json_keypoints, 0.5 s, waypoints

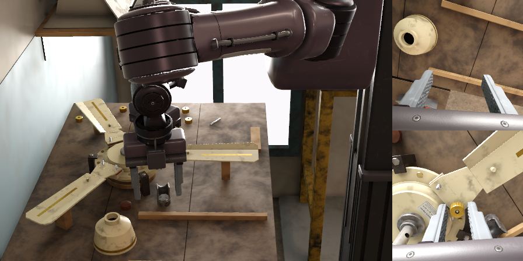R 376 -70 78, -1 0 -100, -84 54 0, 28. L 346 169 142, 0 -1 -100, -98 -18 0, 67. Base. Camera 196 1172 861, 6 -86 -50, -100 -5 -3
{"right": {"points": [376.6, -69.9, 198.0, 396.1, -82.9, 78.0, 355.9, -57.3, 78.1]}, "left": {"points": [345.3, 170.3, 262.4, 302.9, 161.6, 142.3, 388.7, 177.3, 142.5]}, "base": [0.0, 0.0, 0.000]}

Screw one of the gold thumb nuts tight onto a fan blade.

{"right": {"points": [376.5, -70.7, 197.4, 397.7, -60.3, 77.4, 355.1, -81.7, 77.5]}, "left": {"points": [345.3, 170.4, 262.4, 302.9, 161.7, 142.3, 388.7, 177.4, 142.5]}}
